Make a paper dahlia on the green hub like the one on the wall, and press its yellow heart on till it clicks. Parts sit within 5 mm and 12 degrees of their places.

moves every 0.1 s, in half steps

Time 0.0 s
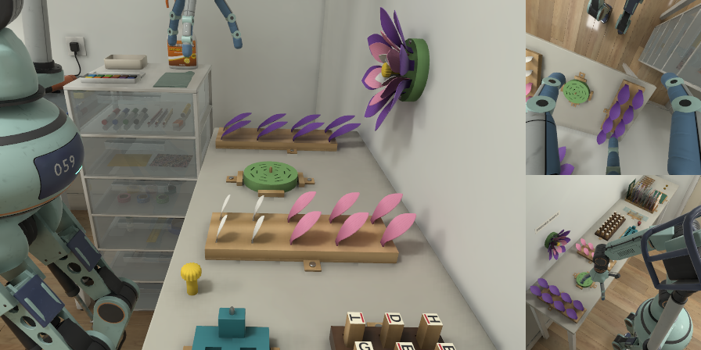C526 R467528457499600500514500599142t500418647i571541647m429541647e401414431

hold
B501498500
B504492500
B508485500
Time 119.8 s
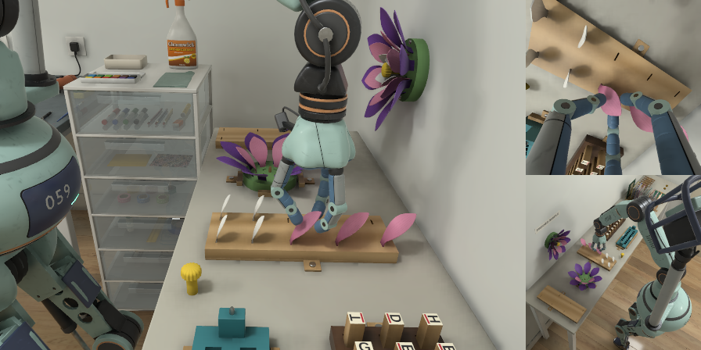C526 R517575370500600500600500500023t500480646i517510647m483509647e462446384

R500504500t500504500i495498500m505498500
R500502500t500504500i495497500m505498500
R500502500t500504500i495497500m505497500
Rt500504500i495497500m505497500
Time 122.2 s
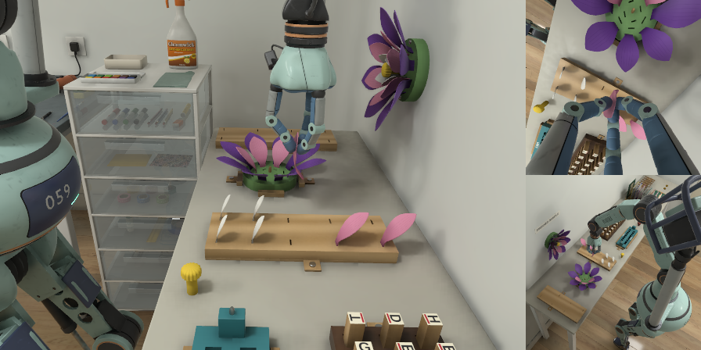C526 R512556399500600500600500500001t500490646i507503646m493504646e449432399

R482502607
R484502609
R483504603502498502500
R485512587
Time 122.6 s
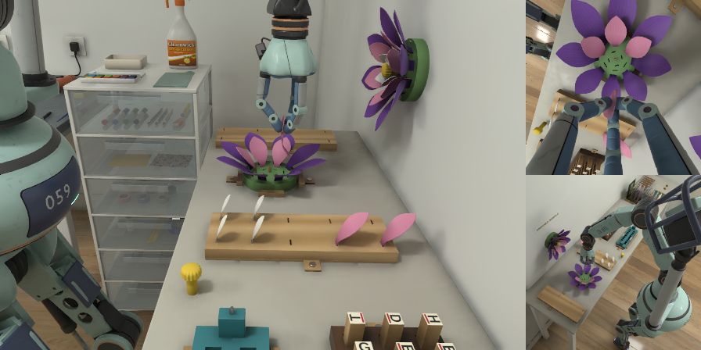C526 R509557420500600500600500500001t500490646i507503646m493504646e449432407

R491520568
R495532537
R498542514502500500500
R500540502
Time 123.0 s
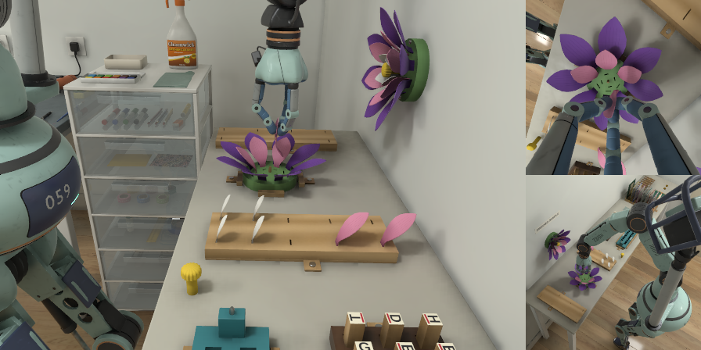C526 R507563429499600500600501500001t500490646i507503646m493504646e452436412

R500532500
R500520500
hold
hold
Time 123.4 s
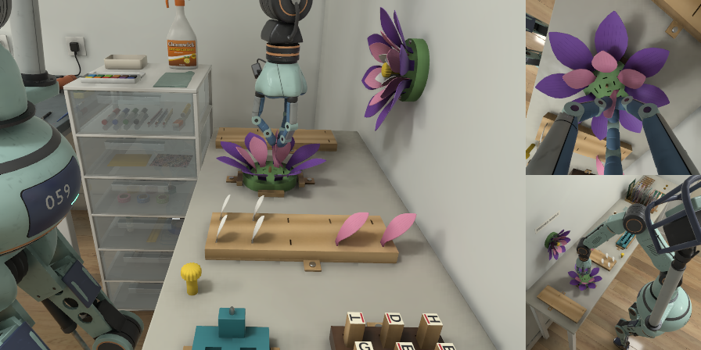C526 R507568430500600501600500500001t500490646i507503646m493504646e455438412

hold
hold
R502508500498502498500
R504516499498504498500
R504518499
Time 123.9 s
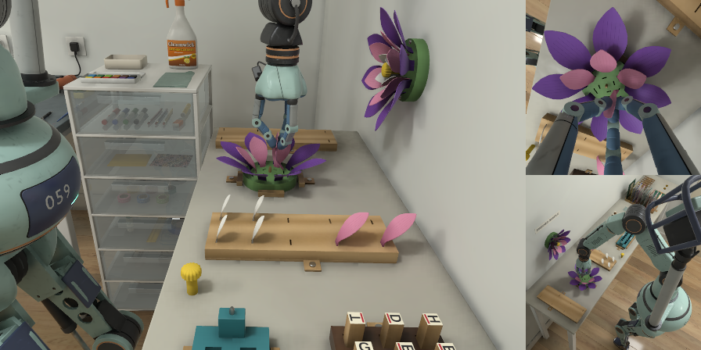C526 R508570429500600500600500499001t500490646i507503646m493504646e456440413

R504512499
R508504499498500500500
R514500500
R520500499
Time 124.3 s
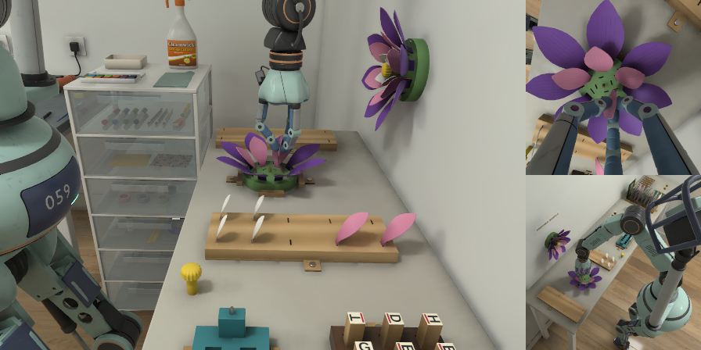C526 R510571429500600499600500499001t500490646i507503646m493504646e457441413

R522500499
R520502499
R518504502
R520506501
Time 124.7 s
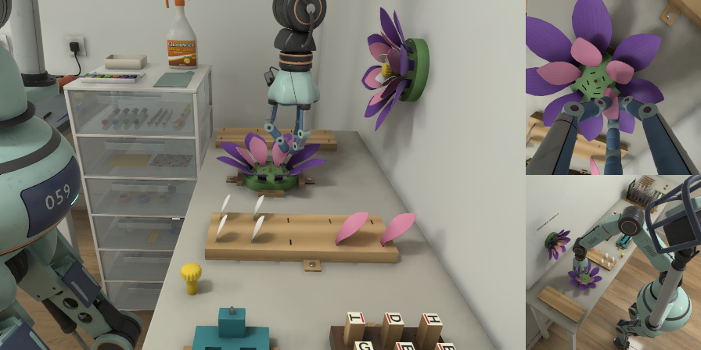C526 R514572429500600499600500499001t500489646i507504646m493504646e459443413

R520508499
R512510500
R502512500
R500512500
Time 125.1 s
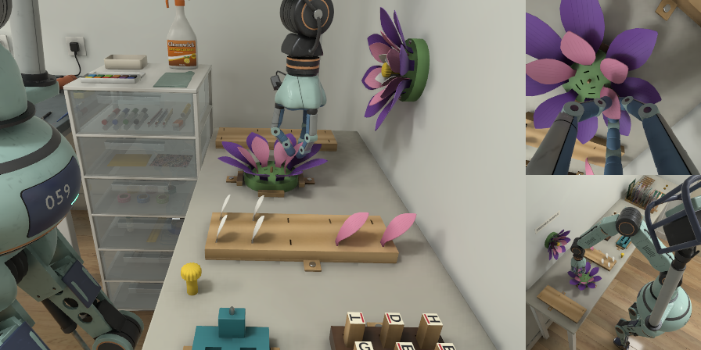C526 R517574429500600499600500499002t500489646i507504646m493504646e462445414

R500512500
hold
hold
hold
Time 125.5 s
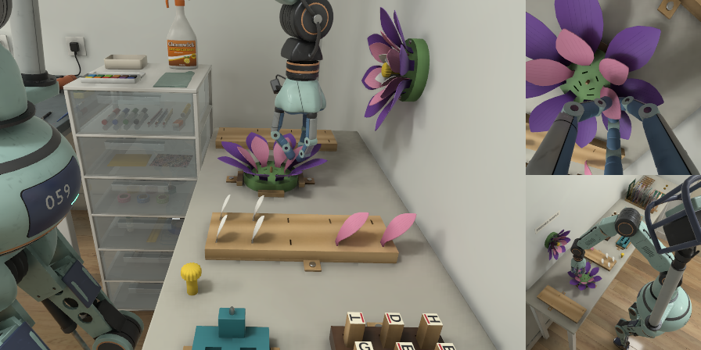C526 R517575429500600499600500499002t500489646i507504646m493505646e462446414

hold
Rt500501500i498499499m502498499
Rt500501500i499500500m501500500
R500502500t500498500i502501500m498501500
